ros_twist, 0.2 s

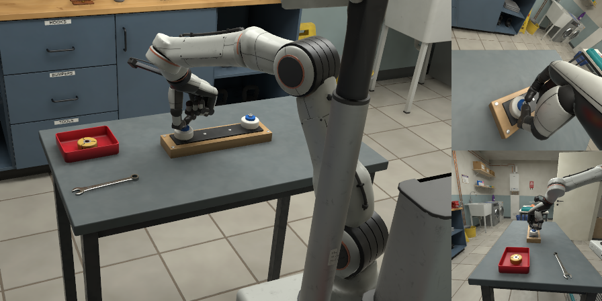R 682 129 71, 1 1 -100, 62 -78 0, 0, tips 25 51 154, 26 79 156, 9 63 93, -14 59 84, -31 58 76. Camera -654 622 791, 79 -37 -49, -39 -92 6

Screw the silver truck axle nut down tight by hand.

twist: {linear: {x: -0.005, y: 0.003, z: 0.001}, angular: {x: 0.01, y: -0.03, z: -1.63}}
gripper: {position: 0.000}
thumb: {thumb_x: 0.000, thumb_y: 0.005, thumb_z: -0.004}
index: {index_x: 0.003, index_y: -0.009, index_z: -0.002}
middle: {middle_x: 0.000, middle_y: 0.005, middle_z: -0.004}
ring: {ring_x: 0.000, ring_y: 0.000, ring_z: -0.006}
little: {little_x: -0.001, little_y: 0.005, little_z: -0.007}
